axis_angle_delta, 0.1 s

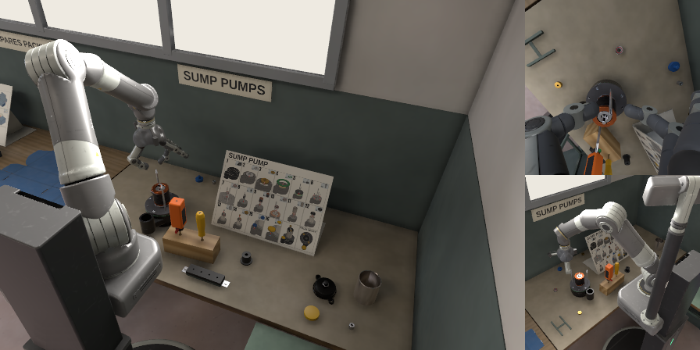R 540 216 206, 1 0 -100, 88 -48 1, 38, tips 0 -33 158, 30 125 156, 0 29 160, -30 125 157. Base. Camera -397 -571 1029, 76 28 -59, 37 -93 4

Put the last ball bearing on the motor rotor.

position: 2.5 3.2 -4.1; rotation: 0.71 -0.65 0.26 0.2; gripper: 3.2; thumb: 0.0 0.2 0.0; index: 0.0 0.0 0.0; middle: 0.0 -0.5 0.0; ring: 0.0 -0.1 0.1
base: 0.0 0.0 0.0
